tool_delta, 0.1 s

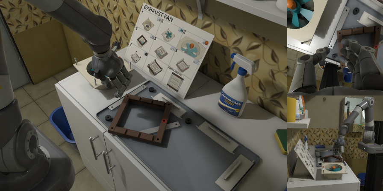R -128 677 727, 10 98 15, 89 -3 -45, 32, tips 0 -28 176, 30 26 178, 0 26 178, -30 27 178. Camera 809, -1 71 70, 100 2 0

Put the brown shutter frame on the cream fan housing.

R489510505498495494499t500500499i500500500m500500500r500500500
